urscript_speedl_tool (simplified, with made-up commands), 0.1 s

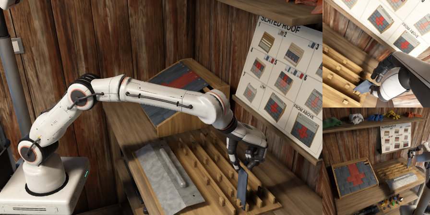R 247 725 961, 0 100 0, 95 0 32, 18, tips 21 47 177, 33 86 178, 9 86 178, -14 57 94, -31 55 85. Base. Camera 928, -2 46 89, 100 4 0

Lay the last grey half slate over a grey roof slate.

speedl(in_tool([0.002, 0.001, 0.090, 0.00, 0.00, 0.00]), a=5)
rq_move(221)
set_thumb([0.000, 0.000, 0.000])
set_index([0.000, 0.000, 0.000])
set_middle([0.000, 0.000, 0.000])
set_ring([0.000, 0.000, 0.000])
set_little([0.000, 0.000, 0.000])
set_base([0.000, 0.000, 0.00])
